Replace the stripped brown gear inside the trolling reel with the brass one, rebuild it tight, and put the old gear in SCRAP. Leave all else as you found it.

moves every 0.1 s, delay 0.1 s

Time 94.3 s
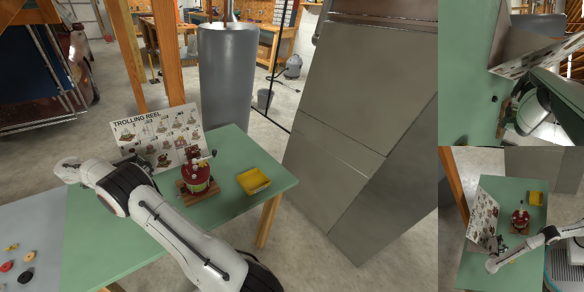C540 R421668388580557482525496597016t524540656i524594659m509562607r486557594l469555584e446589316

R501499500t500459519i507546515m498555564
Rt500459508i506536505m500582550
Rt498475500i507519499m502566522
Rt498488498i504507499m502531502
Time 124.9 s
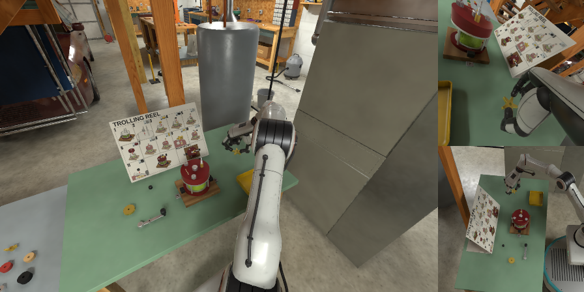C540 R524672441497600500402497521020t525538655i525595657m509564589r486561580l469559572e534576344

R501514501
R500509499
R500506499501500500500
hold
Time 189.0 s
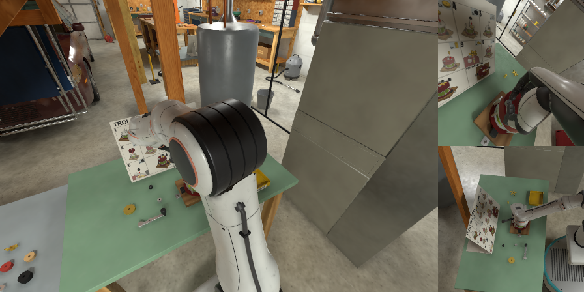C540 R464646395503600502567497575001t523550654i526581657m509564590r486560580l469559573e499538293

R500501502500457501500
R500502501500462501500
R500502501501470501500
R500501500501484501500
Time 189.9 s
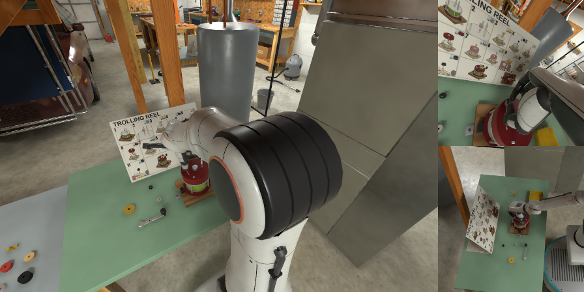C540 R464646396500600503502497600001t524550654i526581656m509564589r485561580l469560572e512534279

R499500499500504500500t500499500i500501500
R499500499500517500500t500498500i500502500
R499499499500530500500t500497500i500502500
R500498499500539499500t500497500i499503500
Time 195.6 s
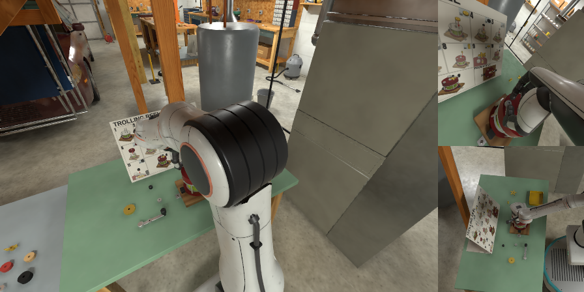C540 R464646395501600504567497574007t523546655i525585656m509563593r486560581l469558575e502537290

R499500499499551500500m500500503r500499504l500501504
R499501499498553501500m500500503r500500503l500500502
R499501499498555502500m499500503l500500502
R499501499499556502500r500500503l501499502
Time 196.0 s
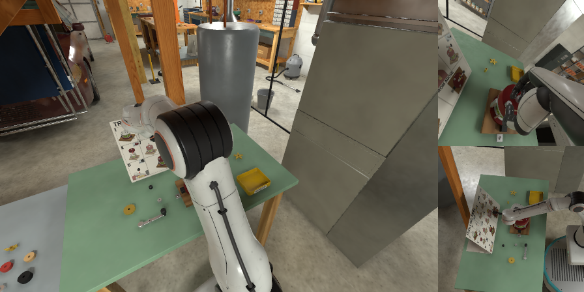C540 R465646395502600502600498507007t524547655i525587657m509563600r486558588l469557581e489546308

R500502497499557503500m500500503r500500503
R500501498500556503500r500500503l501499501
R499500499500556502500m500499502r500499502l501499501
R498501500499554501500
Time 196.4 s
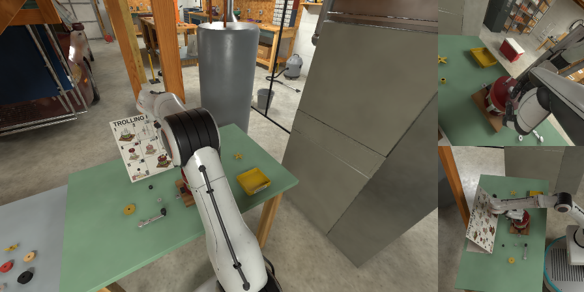C540 R464646394500600502570501429006t524547655i525587656m509562604r486558592l470556583e486558324

R499501501498552501500l500500501
R500501501498547502500l500500501
R500499501498540502500
R500499501498532502500t500503500i500497500
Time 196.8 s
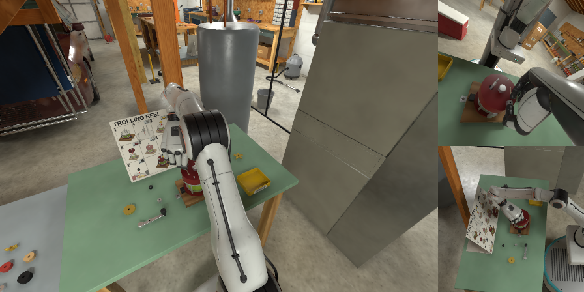C540 R464647394502600500500500400006t524547655i525587656m509561605r486557594l470556584e493562332

R500500500499518502500t500505500i500495500
hold
R500498498501501502500t500499500i500499500
Rt500502498i500497498m500501499r500500499l500500499
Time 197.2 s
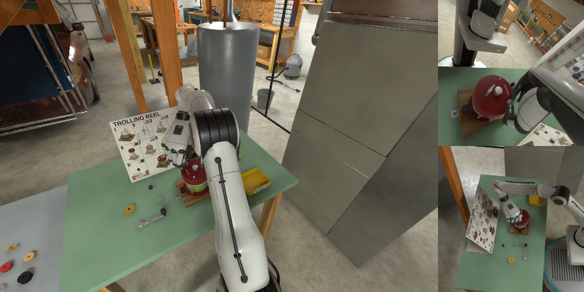C540 R463648395501600498470498405001t524550655i525584657m509561605r486557594l470556585e497561332

R500499499m500501497r500501497l500500497
R500500499500497500500t501504498i501496498m500500496r500500496l501500496
R500500498501485500500t500503499m500500496r500500496l501501496
R500500498502471500500m500500496r499501497
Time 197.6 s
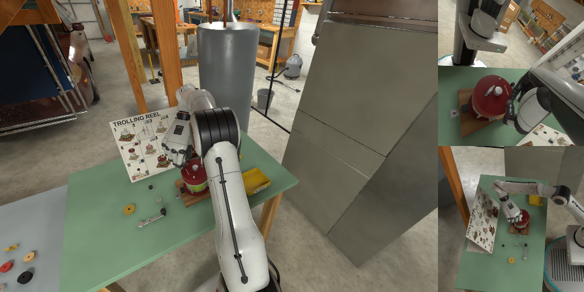C540 R463647395500600498472498404001t525550654i526583656m509562602r486557591l470556582e497560332

R501500498502461499500t500504499m500500497r499501497l500501498
R501500497502455499500i500496499m500500497r500501497l500501498
R501500497501449499500t501505498m500501497r500501497l500501497
R502500498501446499500t501507497i501495498m500501496r500501497l500501497
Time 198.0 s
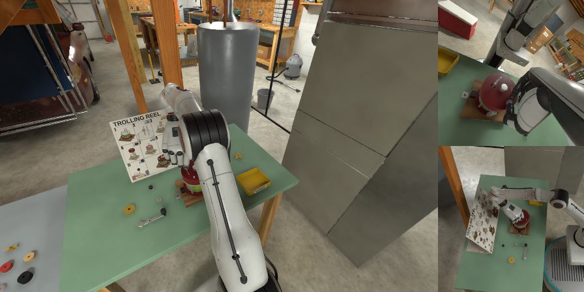C540 R464647394499600502527502404001t525549654i526582656m509562597r486558587l470557578e490561330

R502500499500444498500t501508497i501494498r500501497
R502500499499445496500m500500497r500501497l501500498
R503501500499444495500t500510496i501493497m500500497r500501497l501501498
R503501500500445496500m500501497r499501497l500501498
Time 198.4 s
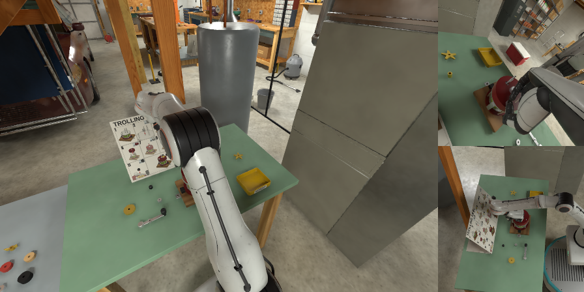C540 R464647394499600500590501456002t525549655i526582656m509563593r486559583l469558575e486554319

R503501501501445497500
R504501502500445500500m500501498r499502498l500500499
R503501502500448500500
R503501502500450500500
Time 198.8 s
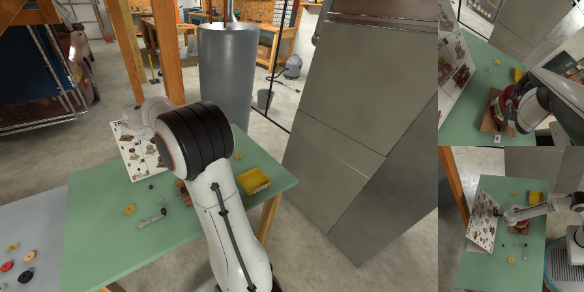C540 R464646395503600501593497536002t523550654i526582657m509564590r485560580l469559573e492542302

R502501502500453500500
R502501502501454501500
R501502502501457501500
R501502501501462501500
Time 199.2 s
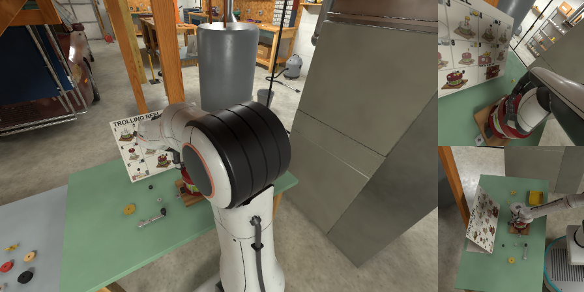C540 R464646395502600502545497589002t523550654i526581656m509564589r485561580l469559573e506536286

R501502501501470501500
R501502501501484501500
hold
R500502500
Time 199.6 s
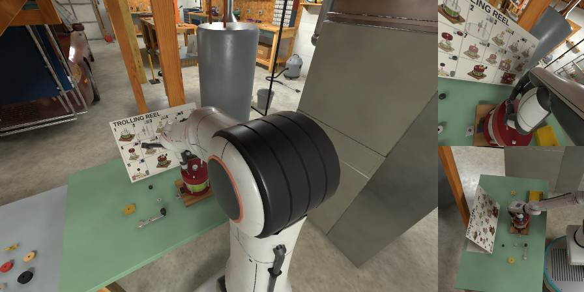C540 R464646396500600503502497600002t524550654i526581656m509564589r485561580l469559573e511534279

R500502500500500500500
hold
hold
R500501500t501506498i501495498
R500501500500503500500t500501500i500499500
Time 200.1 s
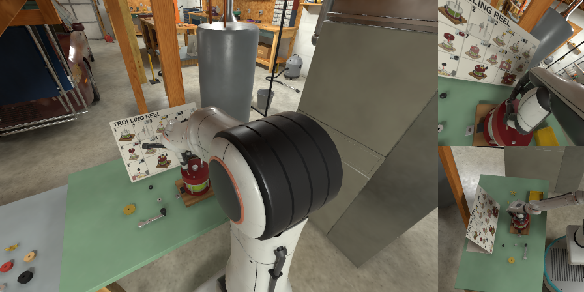C540 R464646395500600503502497600002t524550654i526582657m509564589r485561580l469559573e512534279

R500500500500514500500t500499500i500501500
R500499499500527500500t500498500i500502500
R500499499500537500500t500497500i499503500
R500498499500543500500t500497500i499504500m500499502r500499501l500499501
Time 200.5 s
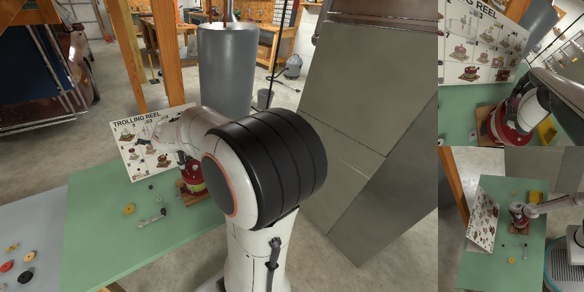C540 R464646395500600503529497596004t524548655i526583657m509564589r485561580l469559573e510535281

R499499499500546499500t501499500m500499507r501496504l501497504
R499499499499547499500i500502500m500497510r500497509l501499504
R499500499499549499500m500498511l501498507
R499501499499552499500m500498506r500500504l501499506
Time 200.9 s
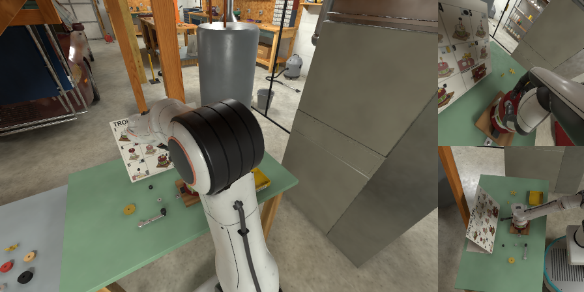C540 R465645395502600503584497554006t524547655i525587657m509561598r486557586l469557577e499538294

R499501499498554500500m500500503r500500503l500500504
R499501500498555502500m500501503r500500503l501500503
R499501500499556503500r500500503
R500503497500556503500r500500503
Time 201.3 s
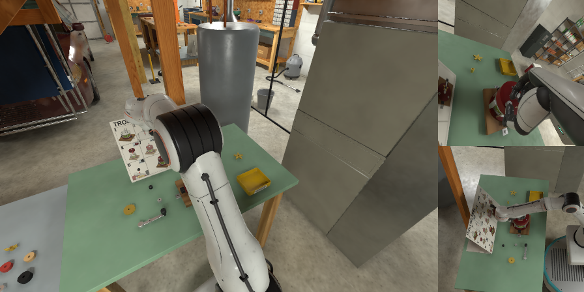C540 R464645394502600501597499475005t524547655i526586656m509561604r486557591l469556583e487549312

R500501499501556503500l500500501
R499500500500556502500m500500501
R499500501499554501500
R500501501498551501500
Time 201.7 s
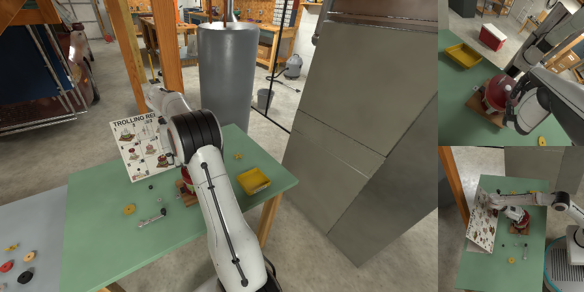C540 R464646394501600502545502411006t524547655i525587657m509561605r486557593l469556584e487559327

R501501501497547502500
R501500501498541502500
R500500501499532502500t500503500i500497500
R500499500500518502500t500505500i500495500
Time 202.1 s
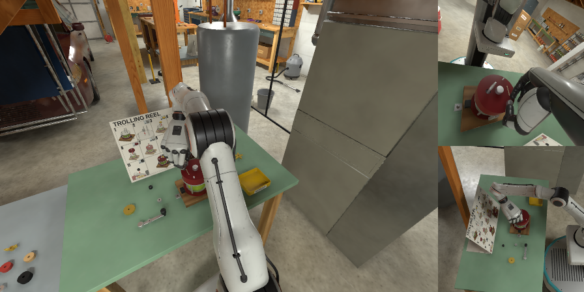C540 R463647395502600499480499402006t524547655i525587657m509561605r486557593l469556584e494562333

R501499500500506502500
Rt500498500i501495500
Rt500500499i500498499
Rt501503498i501496498m500500498r500500498l501500498
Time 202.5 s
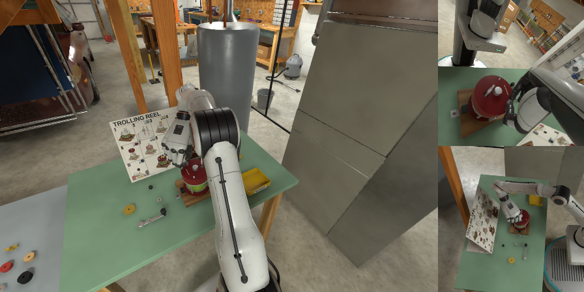C540 R463647395500600498470498405002t524548655i526583657m509561605r486557593l469556584e497561332

R501500499501497500500m500500496r500500496l501500496
R501500499501485500500t500504499m500500495r500500496
R501500498501472500500m500500496r500501496l500501497
R500500498502462500500i500496498m500501497l500501498
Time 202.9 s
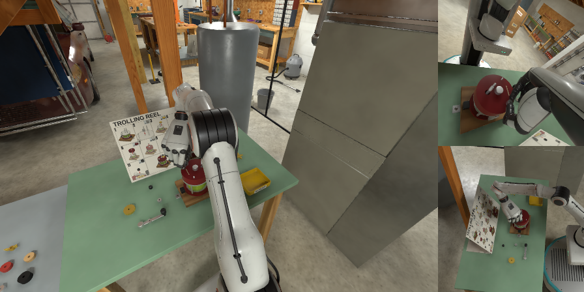C540 R463647395500600499486499401001t524550654i526582657m509562601r486557589l470556581e496561332

R501501497502454499500m500501497r500501498
R501501497502449499500l501500499
R502501498501445499500t501504498m500500498r500501498l501500498
R502500498499444498500
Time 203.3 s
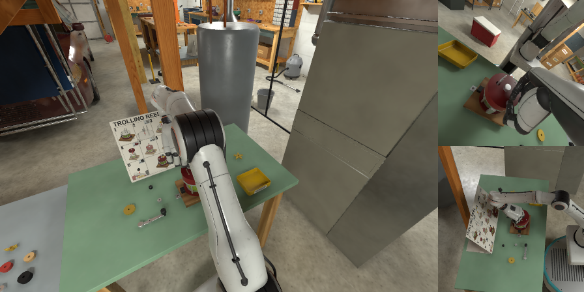C540 R464647394498600502555503416002t524549654i526582656m509563597r486558587l470557579e489560328

R502500499499445496500t501506498i501495498m500500497r500501497l500501498
R502501500499444496500
R502501500500445496500t500508497i501494498m500500497r499501497l500501498
R503500502501444497500
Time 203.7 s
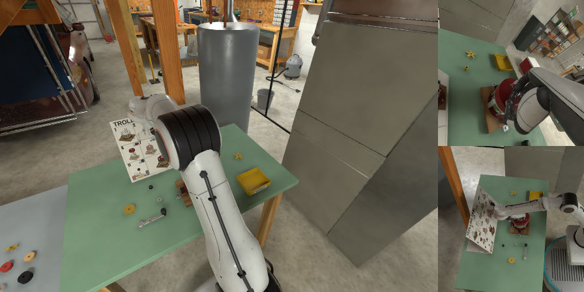C540 R464647394501600500599499484000t525550654i525582657m510563594r486559584l469558576e486551316

R504502504499445499500i502492495m500501497r500501497l500501498
R503501503500448500500t503508497l500501498
R502501503501450500500i501493497m500501497r500501498
R501501502501453501500r499501498l501500499
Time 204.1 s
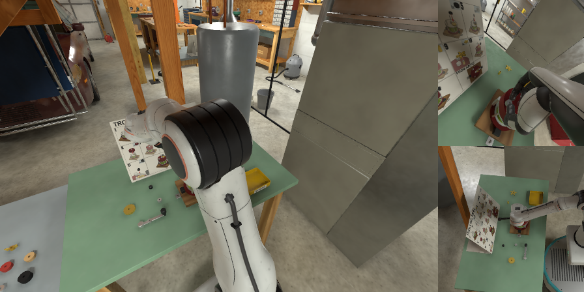C540 R464646395503600502579497561002t523549654i526581656m510564591r486560581l469559574e496540297

R501501502500454501500
R500501502500456501500
R500501501501461501500
R500501501501470501500
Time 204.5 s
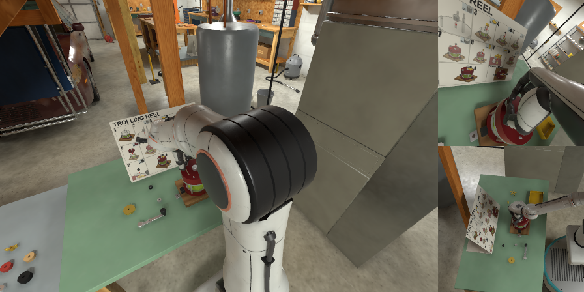C540 R464646395501600502522498598002t524549654i526581656m510564589r485561580l469559573e508535283

R499501500501485500500
hold
hold
R499501500t502506498i501496498l500500499
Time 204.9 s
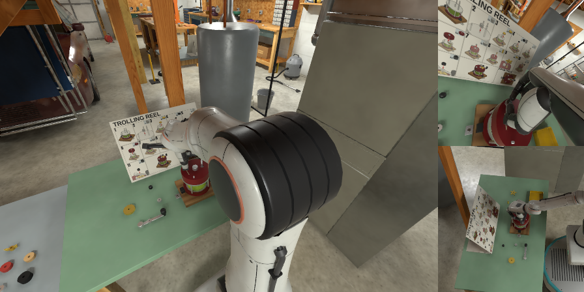C540 R464646396501600503501497600002t524550654i526581656m510564589r485561580l469559573e512534279

R499501500500503501500t500501500i500499500l500501500
R499500499500515501500t500499500i500501500l500500501
R499500499500528500500t500498500i500502500l501500501
R499500499500538499500t500497500i499503500
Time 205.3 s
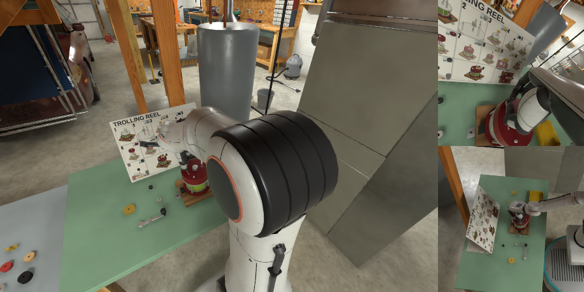C540 R464646395500600503517497599002t524549655i526582656m510564589r485561580l468560573e511534279

R500498499500542499500t500497500i499503500
R499498499500546499500t501499500i500503500m500498507r501497504l500499502
R499499499499548499500m499499508r501496506l501496505
R499501499499550500500m499500508r500498509l502495506
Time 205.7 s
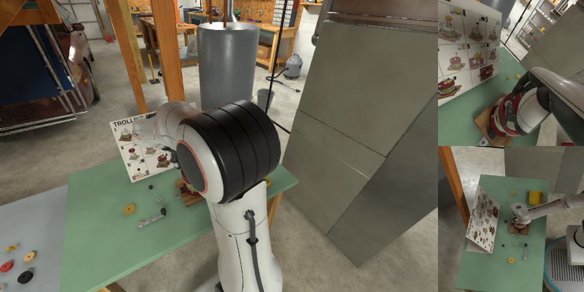C540 R465645395502600503573497569006t524546655i525586656m510562594r486559582l468559574e502537290

R499501499499552500500m500500508r500499506l501498507
R499501499498554500500m500499507
R499501499498555501500m500499505r500500503l500501504
R499501499499556502500m500500503r500500503
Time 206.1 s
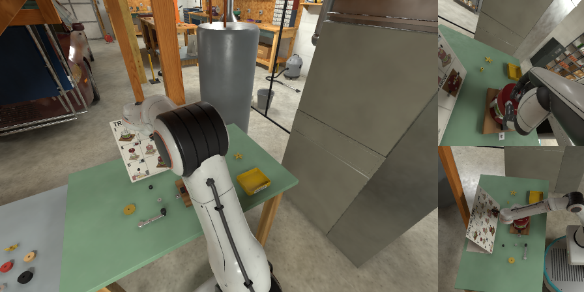C540 R464646395502600501600498497006t524547655i525586656m509562603r486557590l469555582e489546308

R499502497500558503500i499502500r500500503l501500502
R500502498501557503500r500500502
R499500499500557503500
R499500500499556502500
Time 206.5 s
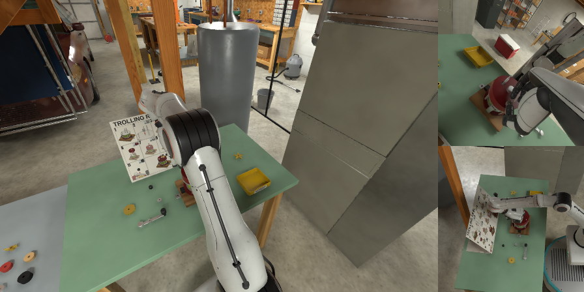C540 R464646394501600503563502423006t524547655i525587656m509562605r486557593l470556585e486557324

R499500501498552501500
R500501501497547501500
R500500501498540502500
R500500500499532502500t500504500i500497500
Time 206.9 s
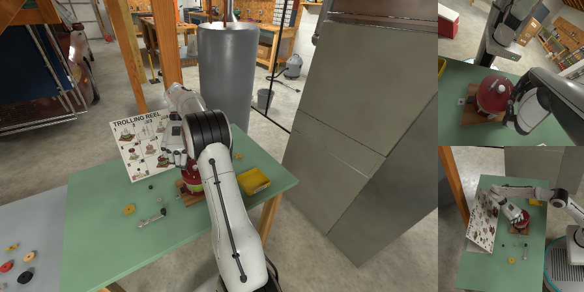C540 R464647395502600499493500400006t524547655i525587656m509562605r486557593l470556585e493562332

R500499499499519502500t500505500i500496500
Ri501495500
R500499499t500498500i500495500
Rt500499499i500499500
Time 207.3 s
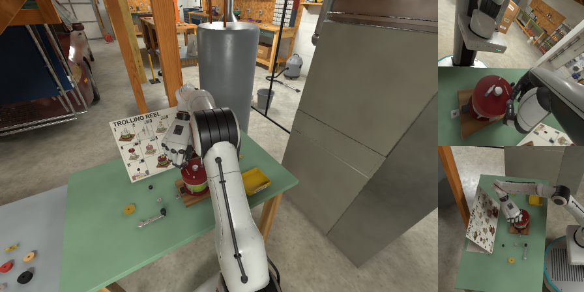C540 R463647395500600498470498405002t524549655i526583657m509562605r486557593l470556585e497561332

Rt500503498i500498498m500500498r500500499l500500499
R500500499501497500500m500500496r500501496l500500497
R500500499501485500500t501504499i501497499m500499495r500500496l501500496
R501499498501471500500m500500496r500500496l501501496
